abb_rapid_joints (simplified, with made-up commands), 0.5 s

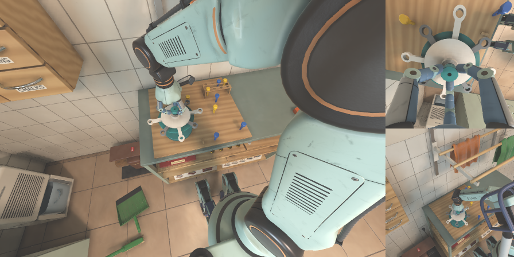R joints -29 7 101 -13 62 -127, 400 184 169, 4 -9 -100, -94 32 -7, 30, tips 0 -23 146, 20 11 146, -20 12 146. Torso joints 124. Base. Camera 53 194 596, 48 -12 -87, -25 -97 0
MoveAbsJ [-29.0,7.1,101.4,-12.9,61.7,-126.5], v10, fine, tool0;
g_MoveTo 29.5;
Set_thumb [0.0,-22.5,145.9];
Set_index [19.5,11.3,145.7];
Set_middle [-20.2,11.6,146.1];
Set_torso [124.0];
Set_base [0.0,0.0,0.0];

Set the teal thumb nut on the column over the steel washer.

MoveAbsJ [-28.9,7.4,101.8,-12.9,61.0,-126.4], v10, fine, tool0;
g_MoveTo 14.2;
Set_thumb [0.0,-14.0,142.5];
Set_index [10.9,3.8,141.5];
Set_middle [-11.9,5.6,142.6];
Set_base [-0.1,0.0,0.0];
